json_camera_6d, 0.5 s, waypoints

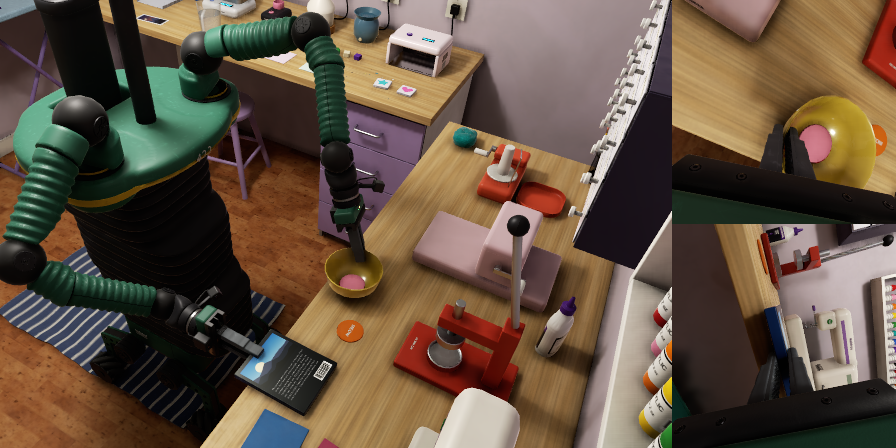R -170 280 1163, 87 36 -33, 5 -73 -68, 13. L 61 78 1345, 23 88 41, -24 46 -85, 7. Base. Camera 1868, 5 -73 -68
{"right": {"position": [-0.170, 0.280, 1.163], "rotation": [0.488, -0.573, 0.658, 0.050, -0.734, -0.677], "gripper": 0.013}, "left": {"position": [0.061, 0.078, 1.345], "rotation": [0.943, -0.091, -0.320, -0.245, 0.463, -0.852], "gripper": 0.007}, "base": [0.000, 0.000, 0.000]}

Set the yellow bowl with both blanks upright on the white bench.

{"right": {"position": [-0.170, 0.280, 1.163], "rotation": [0.488, -0.574, 0.657, 0.051, -0.733, -0.678], "gripper": 0.040}, "left": {"position": [0.061, 0.078, 1.345], "rotation": [0.943, -0.090, -0.320, -0.245, 0.464, -0.852], "gripper": 0.024}, "base": [0.000, 0.000, 0.000]}
